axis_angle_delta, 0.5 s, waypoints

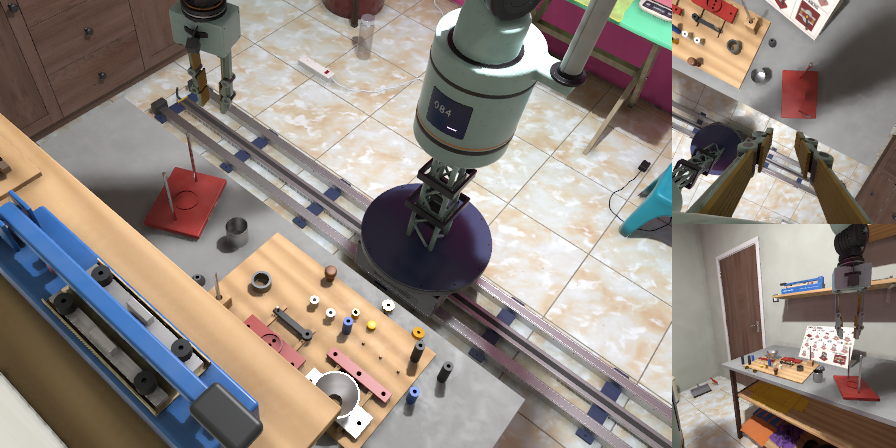R 621 -366 305, 0 -2 -100, 33 -94 2, 44. Camera 1284 482 1262, -49 -34 -80, -65 76 7

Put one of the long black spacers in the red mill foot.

position: 1.5 19.6 -3.9; rotation: 0.08 0.00 1.00 15.3
